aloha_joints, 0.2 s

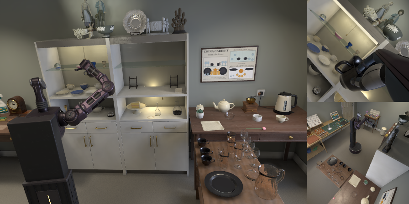R joints 135 56 -87 101 75 -74 42, 515 -216 1439, 55 -1 -84, 84 9 54, 0, tips 13 35 104, 17 47 105, 3 43 105, -10 43 102, -23 41 91. Torso joints 728. Base. Camera -1253 -627 1790, 94 -5 -35, -8 -100 -6
[2.362, 0.969, -1.511, 1.761, 1.307, -1.296, 0.734, 0.00, 0.013, 0.035, 0.104, 0.017, 0.047, 0.105, 0.003, 0.043, 0.105, -0.010, 0.043, 0.102, -0.023, 0.041, 0.091, 0.728, 0.000, 0.000, 0.000]

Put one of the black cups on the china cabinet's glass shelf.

[2.362, 0.970, -1.511, 1.760, 1.306, -1.295, 0.733, 0.00, 0.011, 0.061, 0.090, 0.016, 0.027, 0.095, 0.004, 0.038, 0.103, -0.009, 0.036, 0.098, -0.023, 0.041, 0.091, 0.728, 0.054, 0.014, -0.077]
